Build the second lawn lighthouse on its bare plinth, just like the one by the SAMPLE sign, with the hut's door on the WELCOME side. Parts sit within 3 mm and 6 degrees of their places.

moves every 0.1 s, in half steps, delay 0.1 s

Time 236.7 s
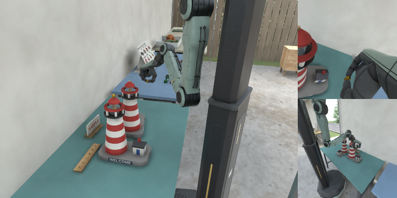C525 R496631602498600504422496562003t522539628i525569630m508553578r487550569e547616514

R440440428497476500500
R436448426498472501500
R436456423498470501500
R436466420498470501500
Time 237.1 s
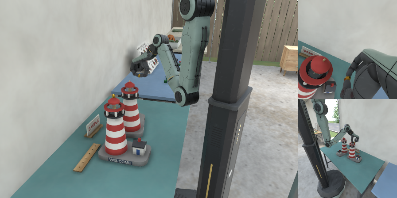C525 R483617586498600503412497548003t522539628i525569630m508553578r487550569e545616517

R448488434497474503500
R464510454497482503500
R481514477498490501500
hold
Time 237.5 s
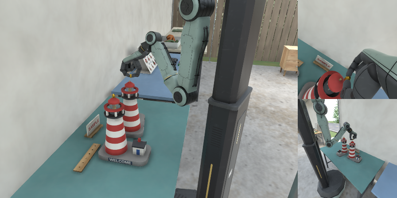C525 R472614572497600503405497532003t522539628i525569630m508553578r487550569e544616517

hold
Rt501504499i500497499r500501500
hold
R499506498498500501500
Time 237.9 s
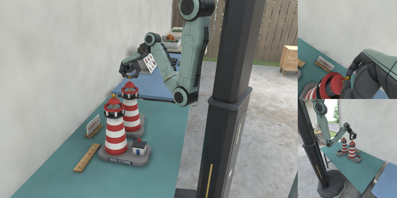C525 R471615571497600502405497530003t522539628i525569630m508553578r487551569e544616517

R499512498
R500516500498500501500
R500518500
hold
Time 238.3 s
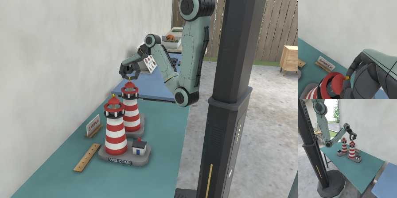C525 R471617571497600501405496530003t522540628i524569631m508553578r487551569e546616515

R500504500
hold
hold
R500502500
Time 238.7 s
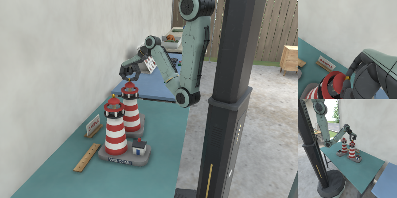C525 R471619571496600501405496530003t522540628i524569631m508553578r487551569e546616514

R500506500t501502499
R500504500t500501500i500499500
R500498500t500499500i500501500
hold
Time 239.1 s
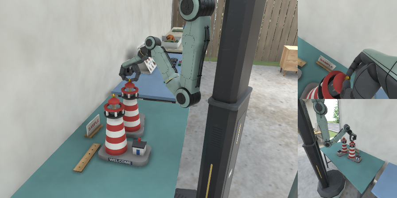C525 R471620571496600501405496530003t523539629i524569631m508553578r487551569e547616514

Rt500499500i500501500
Rt500499500i500501500
Rt500497500i500503500
Rt500494500i499508500m500500503r500499503
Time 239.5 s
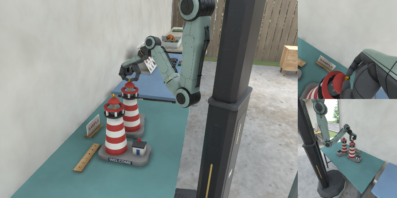C525 R471619571496600501405496530005t522538629i524571631m508553578r487551569e547616514

Rm500500507r500498506
Rt500498500m500500507r500499506
R500496500i500502499m500500507r500499506
R500474500t500497500i500504499m500500505r500499504
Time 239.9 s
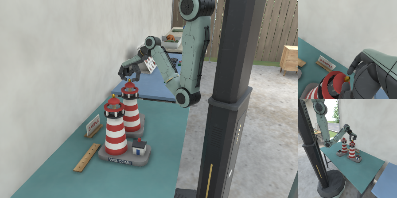C525 R471619571496600501405496530014t522533629i523579631m508553585r487550575e547616514

R501450504502502499500t500493500i499507500r500499503
R511450522500508497500t500491501i499510500
R519470541499514498500t498490505i498510505r500500501
R522504557499520498500t497490511i498509510
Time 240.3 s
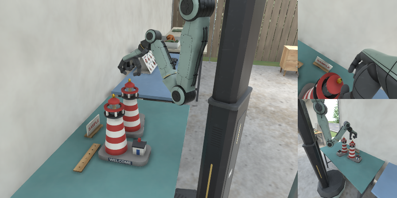C525 R473610574497600502406497534026t522525629i522588631m508553589r487548579e542616520

R525532565499524498500t496490515i497510515
R535542573500522497500t499491514i499506513
R547538578500514497500t502491508i499509508
R564520577502500499500t502489503i500511503
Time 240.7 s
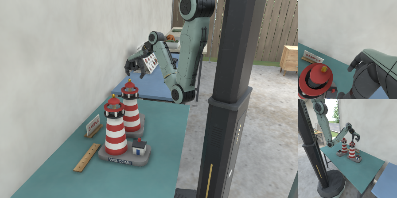C525 R479617589499600501412499548046t519512647i519600648m508553589r487549580e542616522

R575502571502488499500t503491501
R581492563500480497500
R582492554500476497500t499498500
R563504538499478498500t497499500
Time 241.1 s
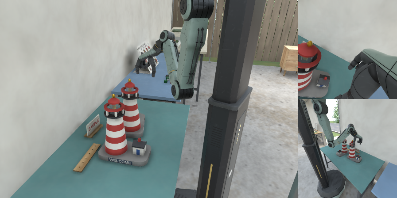C525 R494617603499600501409499541060t522502649i519610650m508553589r487549580e542614530

R540518524499484498500
R519514510t499500500
R504504502
hold
